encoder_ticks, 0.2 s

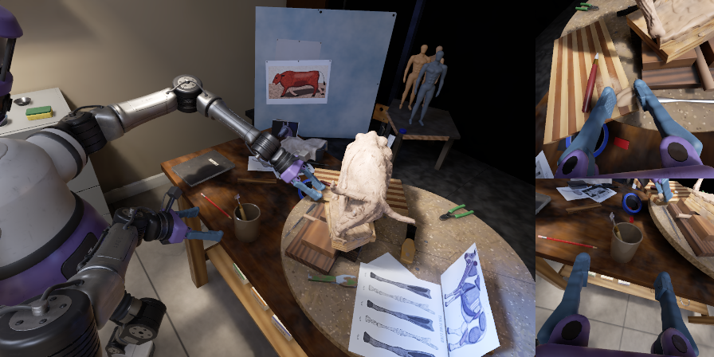R joints 100 4 -110 117 22 -55 -83, 409 157 135, 56 66 -50, 76 -65 0, 100. L joints 100 55 -115 86 -120 24 44, 702 352 135, 81 -17 -56, -21 -98 0, 29. Torso joints 161. Camera 638 -400 736, -10 79 -60, 99 15 4
3181,2097,796,3375,2303,1421,1100,100,3187,2674,745,3029,680,2318,2553,29,161

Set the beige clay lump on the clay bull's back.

3181,2097,796,3375,2303,1421,1100,100,3223,2675,751,3037,733,2348,2512,28,161
